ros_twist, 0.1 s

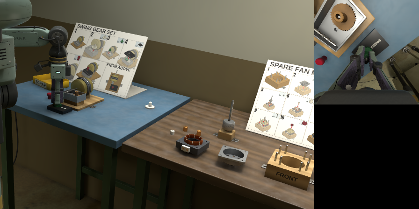R 584 80 46, 0 0 -100, -72 -69 0, 9. Base. Camera -435 -844 554, 84 41 -34, 47 -88 10

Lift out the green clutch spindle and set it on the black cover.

twist: {linear: {x: 0.000, y: 0.000, z: 0.000}, angular: {x: 0.00, y: 0.00, z: 0.00}}
gripper: {position: 0.020}
cmd_vel: {linear: {x: 0.000, y: 0.000}, angular: {z: 0.00}}
